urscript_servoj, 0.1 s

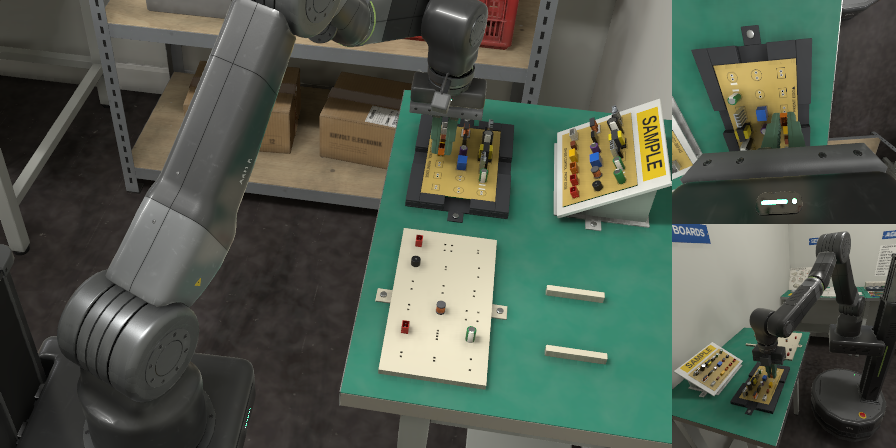R joints -64 53 60 0 67 156, 395 534 43, 0 0 -100, -100 3 0, 9. Torso joints 381. Base. Camera 374 -618 960, -9 72 -69, 99 14 1
servoj([-1.1143, 0.9219, 1.0432, -0.0003, 1.1768, 2.7175])
rq_move(234)
set_torso([0.381])
set_base([0.000, 0.000, 0.0000])

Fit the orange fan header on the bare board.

servoj([-1.1143, 0.9251, 1.0460, -0.0003, 1.1708, 2.7176])
rq_move(240)
set_base([0.000, 0.000, -0.0001])
